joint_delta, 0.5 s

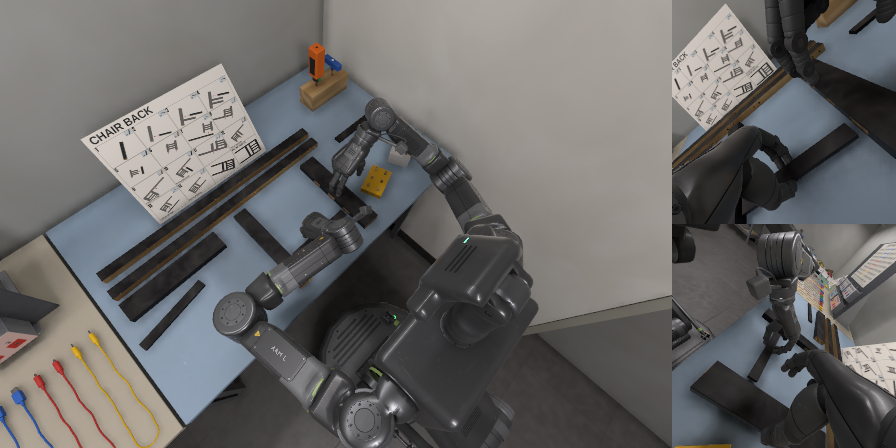R joints 63 41 -29 96 94 -100 -45, 479 -206 113, 0 1 -100, 1 100 1, 82, tips 15 -2 124, 24 95 126, 6 95 125, -10 40 66, -21 39 59. L joints 83 11 -87 111 39 -99 93, 444 -51 23, 1 0 -100, -100 1 -1, 21, tips 14 -28 124, 23 -64 125, 6 -64 125, -10 -42 56, -22 -41 51. Torso joints 202. Base. Camera 175 234 930, 25 -35 -90, -71 -70 7

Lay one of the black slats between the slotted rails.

R500500500500500500500499t500500500i500500500m500500500r500500500l501500500 L501514502513502506490485t501486496i499506498m500508497r500500500l501501501 B500500500
